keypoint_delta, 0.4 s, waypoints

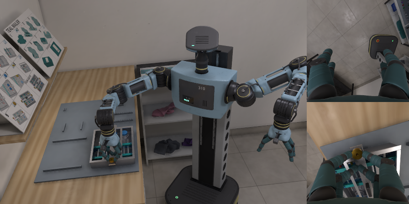R -249 912 1054, 0 100 0, -98 0 18, 19, tips 19 -19 130, 19 16 130, -19 6 128, -19 -5 128. L 470 870 984, 0 100 0, -85 0 53, 112, tips 19 66 131, 19 -66 131, -19 -66 131, -19 66 131. Base. Camera 980, -3 51 86, 100 6 0

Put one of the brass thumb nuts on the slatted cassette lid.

R515501490471499486528499516t500514495i499476489m500485492r500515492 L500500500
